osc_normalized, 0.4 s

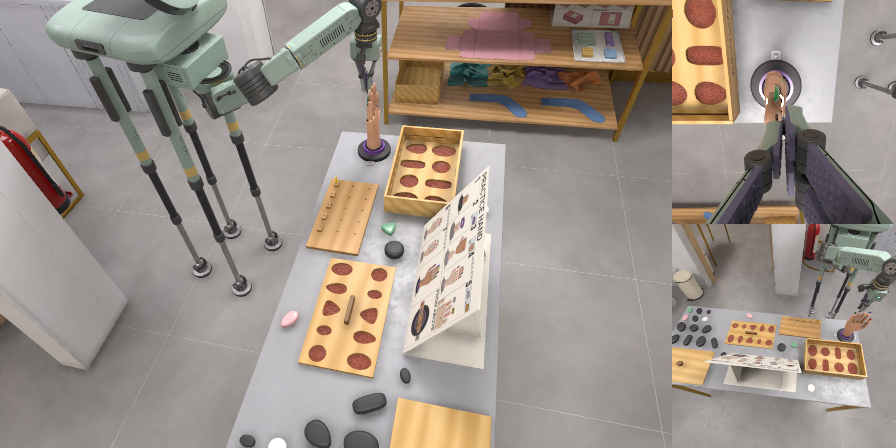R 711 135 281, -3 -1 -100, -98 -21 3, 2. Base. Camera 1274 -1027 1125, -36 55 -75, 89 44 -10

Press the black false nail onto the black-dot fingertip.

[0.030, 0.008, -0.008, 0.014, 0.004, -0.001, 1.00, 0.000, 0.000, 0.000]
